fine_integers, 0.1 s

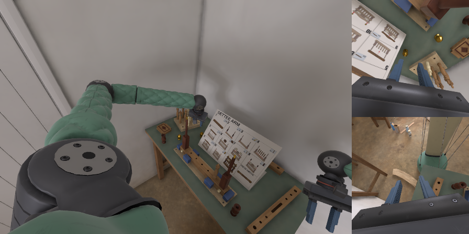R 590 -131 248, -62 -26 -74, -39 92 0, 46. L 733 527 193, 25 12 -96, -28 96 5, 38. Base. Camera 122 68 834, 52 59 -62, 74 -67 -1
58995,-13130,24817,4814,-23665,1857,4557,73273,52703,19314,-3907,28481,1321,3753,0,0,0

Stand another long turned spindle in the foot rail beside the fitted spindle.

58983,-13138,24830,4822,-23667,1858,4557,74297,58026,19280,-7419,27234,2489,3753,-3,2,6
